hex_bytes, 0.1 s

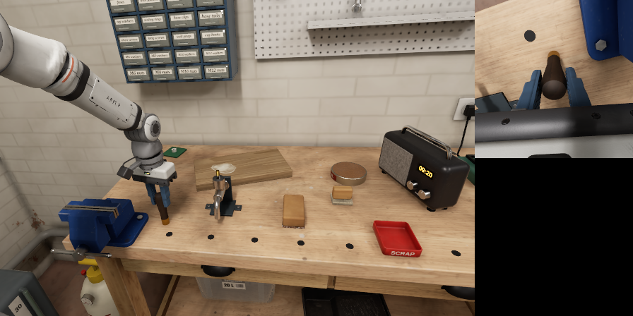R -247 469 632, 0 100 0, -94 0 34, 29. Camera 550, -3 48 88, 100 6 0

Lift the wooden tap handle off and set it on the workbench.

8008008008008008009D1
